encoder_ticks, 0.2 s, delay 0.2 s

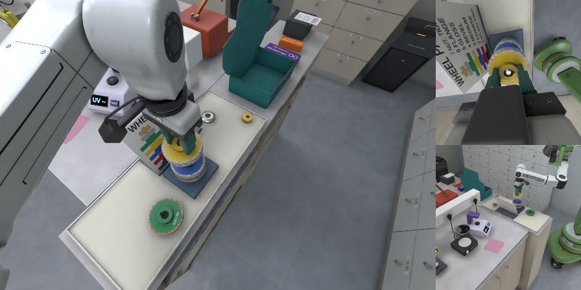R joints -90 83 83 96 -83 -98 21, 691 311 192, 0 0 -100, -44 -90 0, 39. Torso joints 536. Base. Head 8 60. Camera 508 205 520, 49 7 -87, 14 -99 0
1026,2990,2988,3145,1100,934,2282,39,536,0,0,2048,2139,2731

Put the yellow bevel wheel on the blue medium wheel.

1019,2953,3027,3142,1141,969,2290,30,536,0,0,2048,2139,2731
